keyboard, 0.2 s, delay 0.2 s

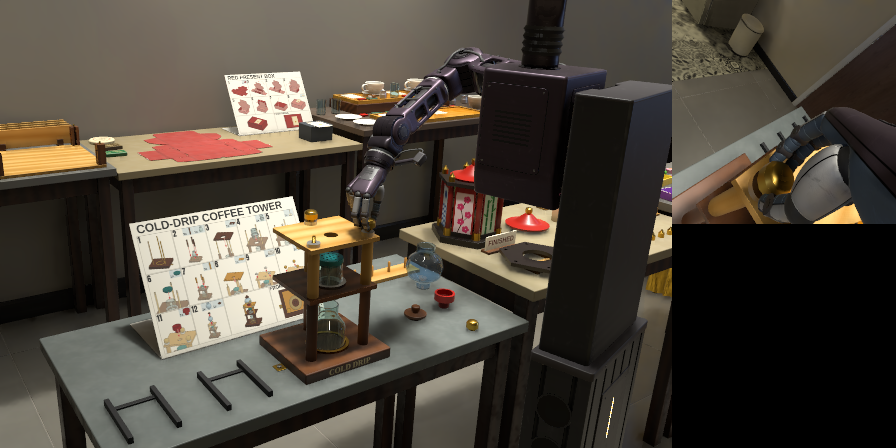R 82 469 1364, 0 100 0, -57 0 -82, 23, tips 12 19 105, 20 55 106, 5 55 105, -9 36 47, -18 35 43. Base. Camera 777, 1 33 94, 100 -3 0

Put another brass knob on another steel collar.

> d1 s2 q7 z24 thumb 1 -11 -1 index 0 13 -1 middle 0 13 0 ring 0 -1 1 little 0 -1 3
